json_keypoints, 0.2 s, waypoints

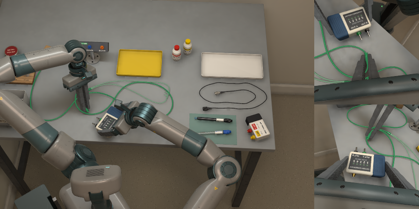R 269 347 27, -28 59 -76, 90 43 0, 116. L 216 458 30, -17 -32 -93, -96 -16 23, 9. Camera -59 -518 1634, 28 44 -85, 83 -55 -1
{"right": {"points": [302.4, 275.8, 118.1, 207.4, 317.7, 27.3, 329.8, 376.0, 27.5]}, "left": {"points": [236.4, 496.2, 142.4, 202.3, 455.5, 33.8, 230.3, 460.3, 27.1]}}

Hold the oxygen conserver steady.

{"right": {"points": [301.7, 276.1, 117.8, 211.3, 320.0, 27.0, 324.3, 374.7, 27.7]}, "left": {"points": [231.7, 471.1, 140.6, 208.7, 426.6, 31.1, 226.2, 434.9, 25.8]}}
